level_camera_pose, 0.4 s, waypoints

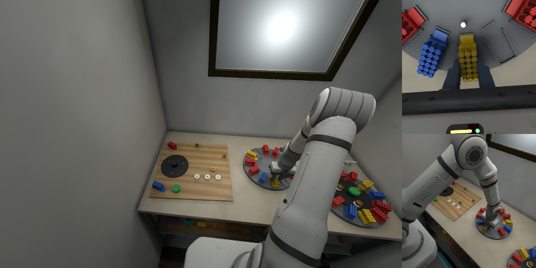R 404 750 459, -3 100 -1, 99 2 -10, 25. Base. Camera 807, 0 67 74, 100 0 0
R601688365497600499599502490025 B500500500

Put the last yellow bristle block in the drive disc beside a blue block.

R601688365500600500599500490037
